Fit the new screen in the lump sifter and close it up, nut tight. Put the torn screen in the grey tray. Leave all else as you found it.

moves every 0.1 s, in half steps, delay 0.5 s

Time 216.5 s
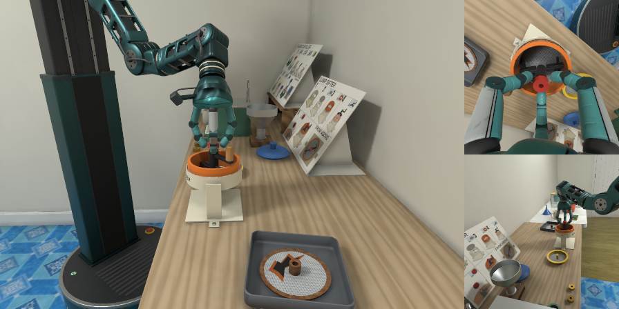C521 R485560420499600501484499599034t500474653i522513652m478513653e431514476

Rt500521489i476486484m525485483
R500498500500504500500t500517491i479488487m521488486
R500498500500522500500t500513494i484491491m516490491
R500498500500544500500
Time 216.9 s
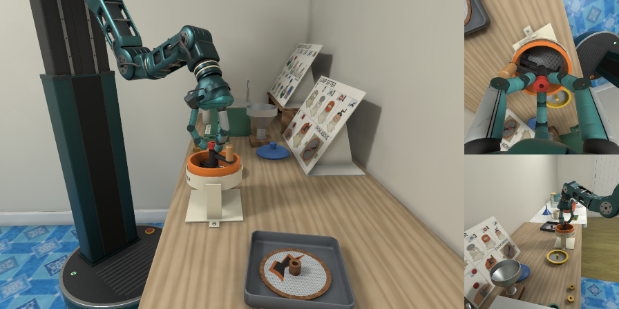C521 R485559419500600500441500581025t500479653i518510652m482510653e426517476

R499498501500572500500
R500500503499592501500
R501500501499602501500t500514493i483490490m518489489
R499500501499604501500t500516492i481489488m520488487
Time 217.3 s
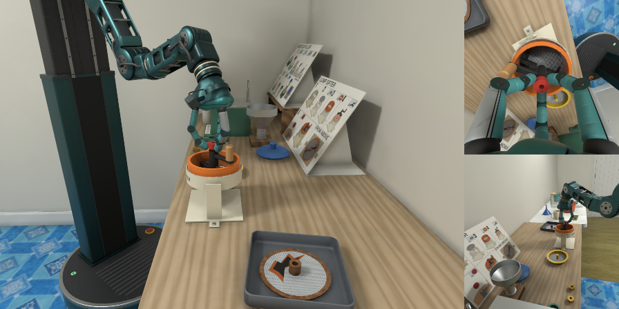C521 R485560419500600500442499581021t500481651i516509651m484509651e426517476

R499500501501604501500t500518491i478487487m522487486
R500500500501606501500t500519490i477487485m524486484
R500498500500606503500
R499498501499602501500t500515493i483490490m518489489
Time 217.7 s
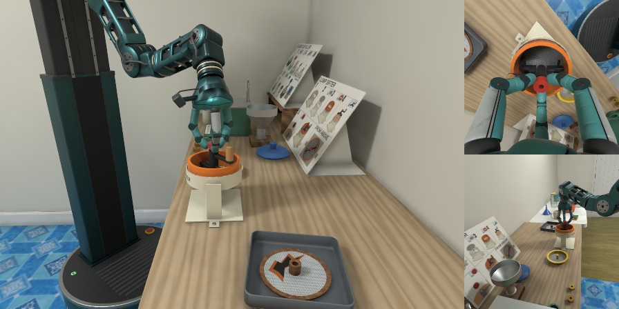C521 R485560419500600501486499599021t500480651i516509651m484509651e431514476

R499498501500584500500t500505498i494496497m506496497
R499498501500556500500t500499500i501500500m499500500
R499498501500510500500t500498500
R499498501500468500500t500498500i501501500m499501500
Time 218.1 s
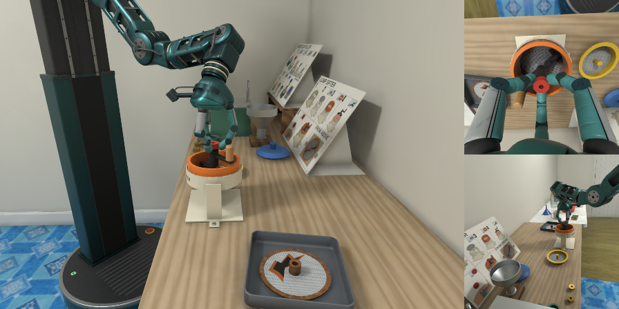C521 R485560419500600501558499581021t500481651i516509651m484509651e441504471

R501500501501430501500t500498500i501501500m499501500
R501500501501406501500t500495500i505503500m495503500
R500500500500396500500t500494500i505503500m495503500
R497500500500396497500i505503501
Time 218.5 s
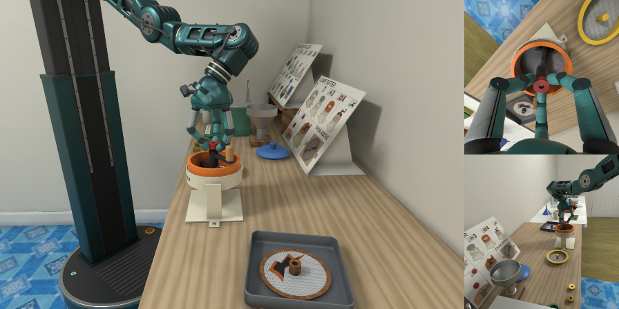C521 R485560419500600500594500534023t500480652i517510651m483510652e449490464

R497500500501396499500t500498501
R497502500500396500500t500502501i499500501m502499501
R499502499499396499500t500508500i497498500m503498500
R500500500499398499500t500505500i496498500m504498500
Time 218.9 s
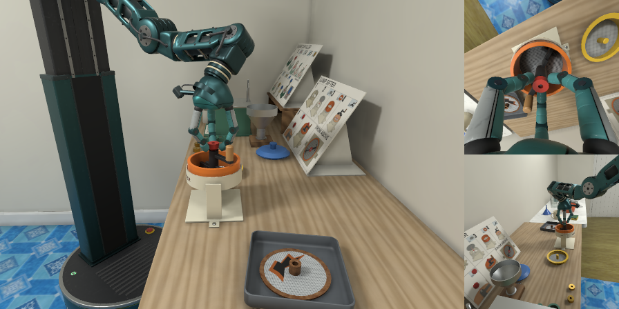C521 R485560420499600501571500570029t500476652i519511651m480511652e444500469

R499498499499416499500t500505500i496498500m505497500
R499500499500444500500t500501500i496498500
R500502500500490500500t500503499i497499499m502499499
R500502500500532500500t500509496i489494495m510494495
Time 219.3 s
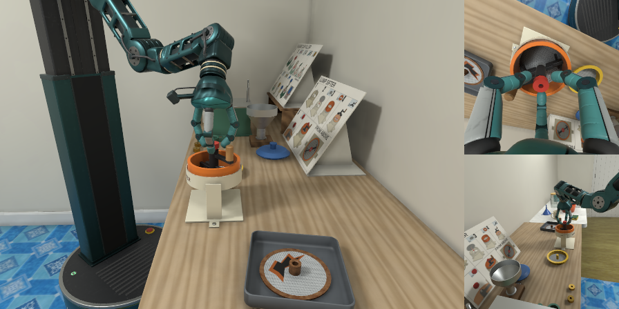C521 R485560420499600501503499600038t500472652i524514652m476514652e433512475

R499500501500570500500t500516493i481489489m519489489
R500500503500594500500t500518491i479488487m521488487
R501500501500604500500t500519490i479488487m522487486
R500498500500606500500t500520490i478487486m523487485
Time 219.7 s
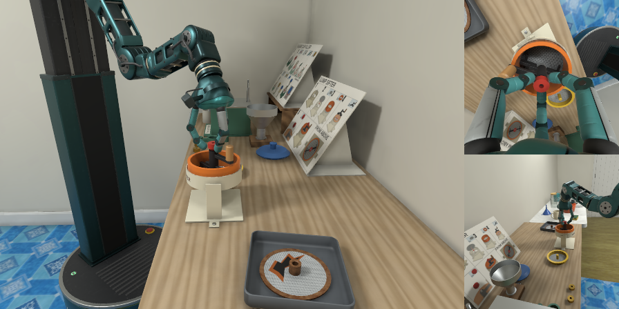C521 R485560419499600500446500584027t500478653i519511652m481511653e426516476

R500498500499606501500
R501498501500604503500
R501498501501604501500
R500498500500602500500t500515493i483490490m517490490
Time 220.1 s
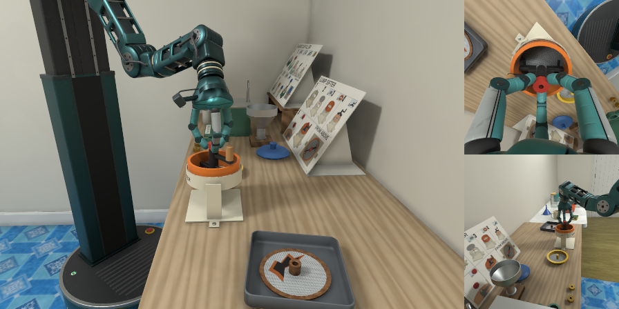C521 R485560419500600500485500599022t500480652i516509651m483510651e430514476

R499498501499584501500t500505498i494497497m506496497
R499498501501558501500t500499500i501500500m499500500
R500498500501512501500t500499500
R500498500500468500500t500498500i501501500m499501500
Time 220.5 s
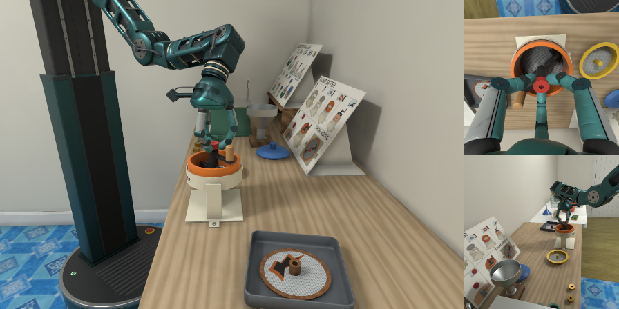C521 R485560419500600500558500581021t500481651i516509651m484509651e441504471

R500500503501430499500t500498500i501501500m499501500
R500500503501406499500t500495500i504502500m496502500
R500500500500396500500t500494500i505503500m495503500
R499500499500396500500t500496500i505503501m496503501
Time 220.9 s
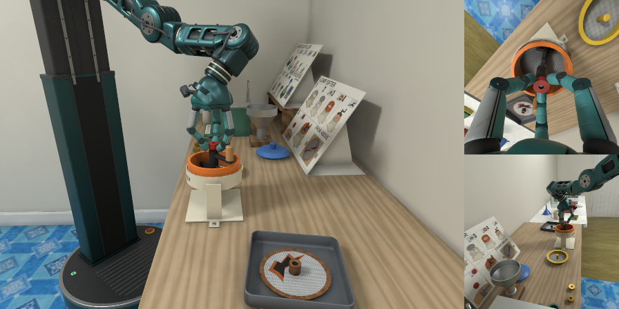C521 R485560419500600500594500534023t500480652i517510651m482510651e449489464

R497500500500396500500
R497502500499396499500t500502501i499500501m501499501
R497500500499396499500t500504500i497498500m504498500
R499500501500400500500t500504500i496498500
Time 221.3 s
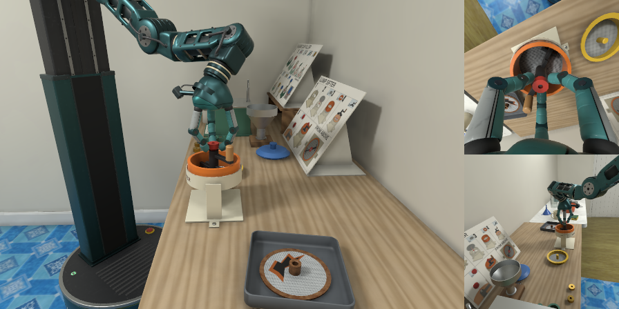C521 R485560420500600501571499570029t500476652i519511651m481511652e444500469

R499500499500416500500t500505500i496498500m505497500
R500500497500442497500t500505500i496498500m504498500
R499500499501490499500t500501500i499499500m501499500
R499502501500534500500t500506498i492495497m508496497
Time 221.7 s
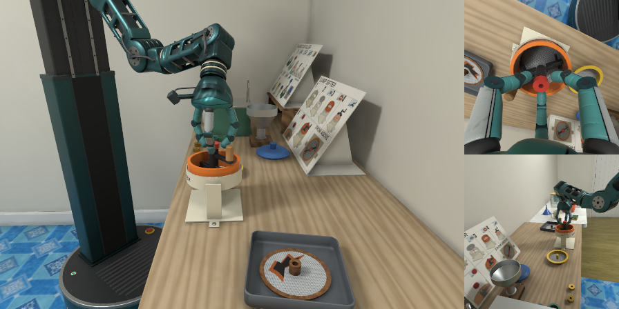C521 R485560420499600501503499600038t500473652i524514652m477514652e433512475

R500502503500570500500t500513494i484491491m517490491
R501500501500592500500t500515493i482489490m519489489
R500500500499604501500t500516492i482490490
R500500500500606503500t500518491i481489488m520488487
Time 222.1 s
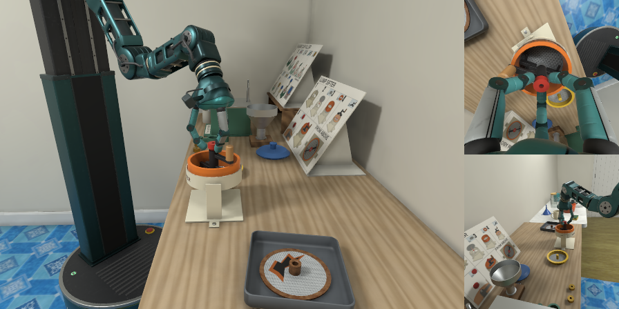C521 R485560419500600500445500584027t500478653i519511652m482511653e426516476

R500500500500606503500t500516492i483490490m518489489
R500498500500604500500t500517492i482489489m520488488
R500498500499606501500t500519490i479488487m522487486
R500498500499602501500t500515493i483490490m518489489
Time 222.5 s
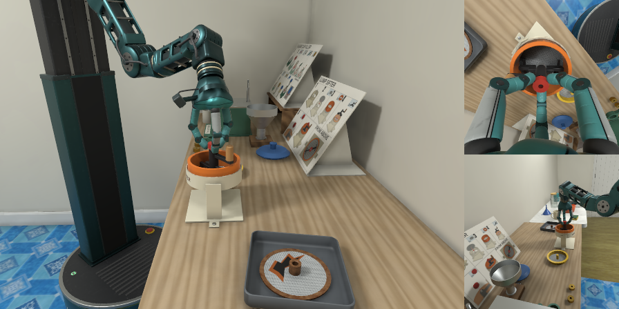C521 R485560420500600501485499599022t500479652i516509651m484509652e430514476

R499498499499584501500t500506498i494497498m507496497
R497498497500562500500t500501500i501501501m499500500
R499498499500536500500t500499500i502501500
Rt500498499i502501499m499500499
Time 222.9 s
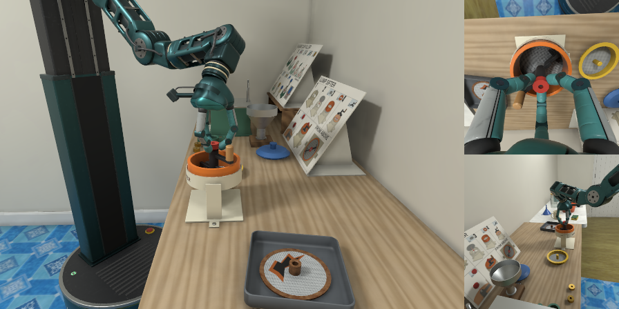C521 R485560420500600501558499581021t500480652i516509651m484509651e441504471

Rt500497499i502501499m499500499
R500500500t500495500i505503500m496502500
Ri505503501m494503500
R500500500501496499500t500497501i505503501
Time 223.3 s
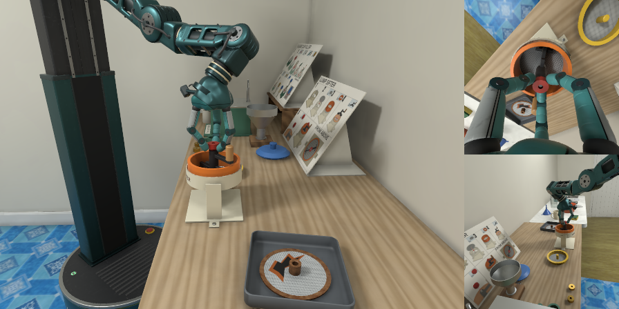C521 R485560420499600500594501534023t500479652i516509652m483510652e449489464

R500500500501478499500
R500500500500456500500m497502501
R501502501500428500500t500499500
R501502501500408500500
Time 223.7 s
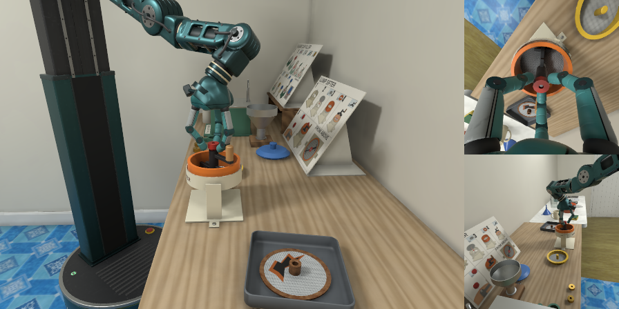C521 R485560419499600500596501528030t500475651i519511651m480511652e450487462

R499500501500398500500
R497500500500396500500
R497500500500396500500
R497500500500396500500t500502500i499499500m502499500
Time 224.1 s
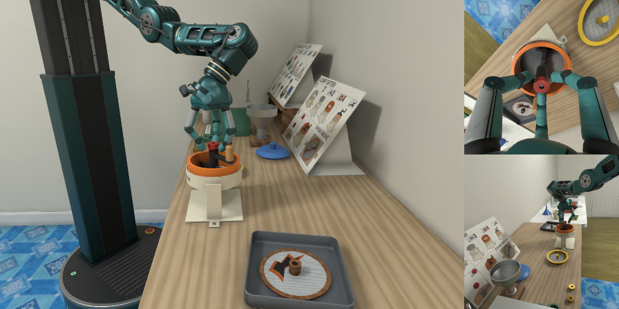C521 R485560419500600500590500543038t500472652i524514652m476514652e448493465

R499500499500396500500t500505500i497498500m504498500
R500502500500398500500
R499500499499416499500t500505500i497498500m504498500
R499500499500444497500t500505500i497498500m504498500
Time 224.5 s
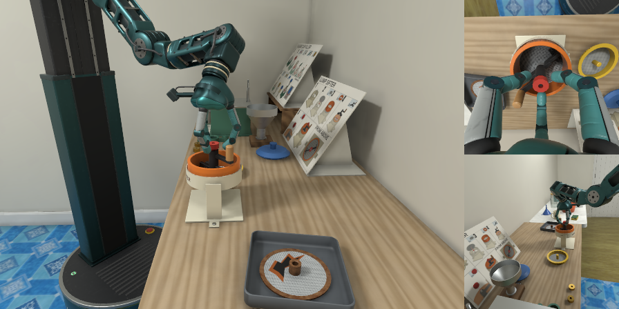C521 R485560420500600501540499592040t500472652i524514652m475514652e438507473

R499500499501490499500i497498500m504498500
R500500500500536500500i497498500m504498500
R500502503500574500500t500503499i497498499m504498499
R500502503500598500500t500514493i484491491m517490490
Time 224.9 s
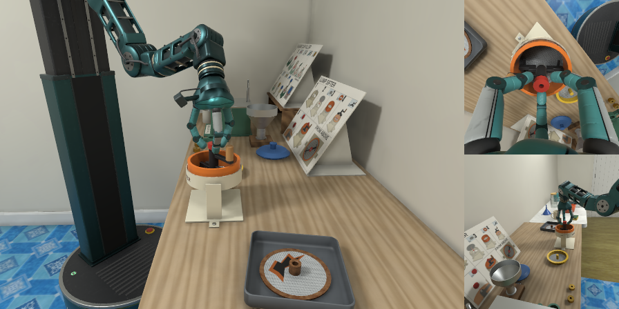C521 R485560420499600501466499594033t500476652i522513652m478513652e429515476

R499500501500610503500t500525485i472484480m529484479
R500498500500606503500t500528483i470483478m530482477
R500498500499588501500t500529482i470482477m531482476
R497496500499566501500t500530482i469482476m531482475
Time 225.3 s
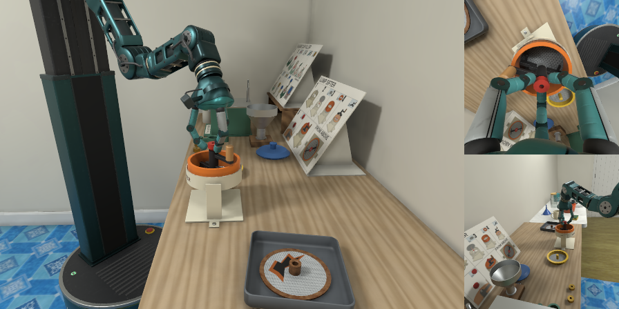C521 R485560419500600500455500589026t500479653i519511652m482511653e427516476

R499496501500536500500i469481476m532481475
hold
Rm532481475
hold
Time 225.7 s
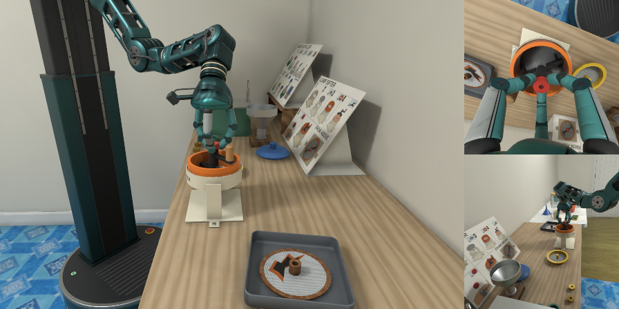C521 R485560420500600501527499596021t500480652i516509650m484509651e436510474

R499498501500504500500
R499498501500512500500
R499496501500524500500
R499498501500536500500
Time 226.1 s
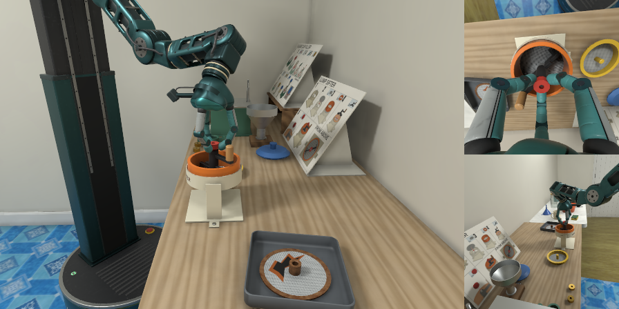C521 R485560419500600500554500584020t500481651i516509650m484509651e440505472

R499498501500544500500
R499498501500540500500
R497498503501532501500i467480474m531481475
R497498506501518501500t500528483i466479473m529482477
hold
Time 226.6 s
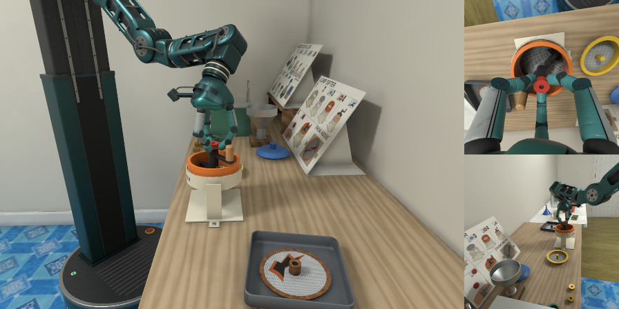C521 R485560419500600500560500580020t500481651i516509650m484509651e441504471

R497498506i466479473
R497498506500502500500i467479473m530482476
Ri467479474
R498498504i467479474
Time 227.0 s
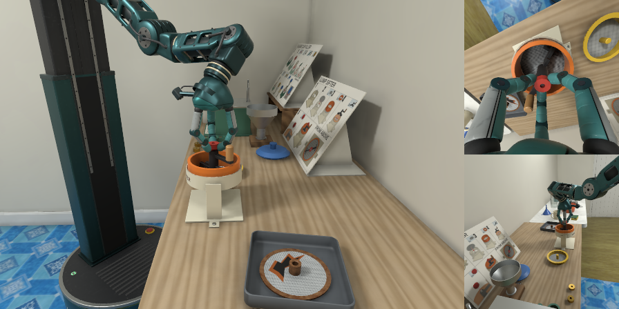C521 R485560419500600500578500563020t500482651i518510651m486508650e445498468

Rt500522488i474483482m525485483
Rt500508497i490494496m509495496
Rt500499500i501500500m500500501
Rt500499500m499500500
